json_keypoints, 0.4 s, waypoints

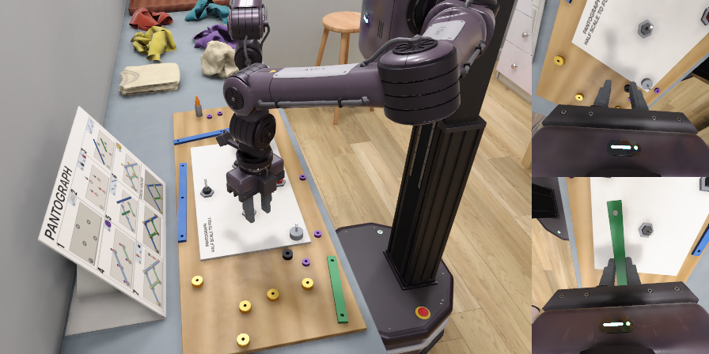R 414 -88 886, 0 0 -100, 98 19 0, 18. L 458 263 905, 0 0 -100, -86 -50 0, 33. Base. Camera 540 924 1541, -12 -77 -63, -98 18 -3
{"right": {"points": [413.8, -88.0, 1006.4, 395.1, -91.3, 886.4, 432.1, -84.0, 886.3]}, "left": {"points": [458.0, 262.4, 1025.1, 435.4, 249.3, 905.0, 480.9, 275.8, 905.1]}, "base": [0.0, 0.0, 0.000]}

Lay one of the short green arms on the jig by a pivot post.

{"right": {"points": [426.0, -13.0, 1001.4, 418.4, -18.8, 881.4, 433.9, -6.2, 881.5]}, "left": {"points": [458.1, 262.9, 1025.0, 435.5, 249.8, 905.0, 481.0, 276.3, 905.1]}, "base": [-0.2, -0.2, 0.000]}
